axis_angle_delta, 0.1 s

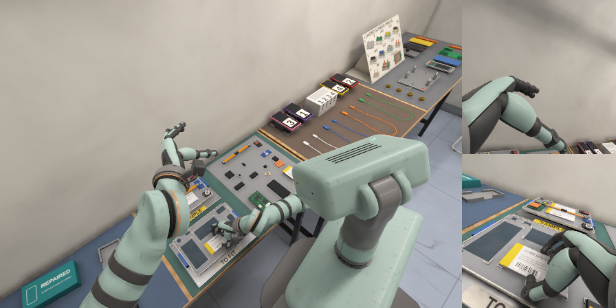R 408 47 26, 7 53 -84, 99 -16 -2, 28, tips 14 12 92, 14 68 92, 5 38 53. L 392 46 563, 7 -93 -37, -97 2 -24, 81, tips 13 10 103, 18 -89 104, 3 -89 105. Base. Camera 58 286 942, 48 -49 -73, -76 -64 -7

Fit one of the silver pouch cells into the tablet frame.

right position: 0.0 0.0 -0.2; gripper: 1.4; thumb: 0.0 0.3 -0.1; index: 0.0 -0.3 -0.1; middle: 0.0 0.0 0.1
left position: 0.0 0.0 0.0; rotation: 0.97 -0.24 0.07 0.1
base: 0.0 0.0 0.0
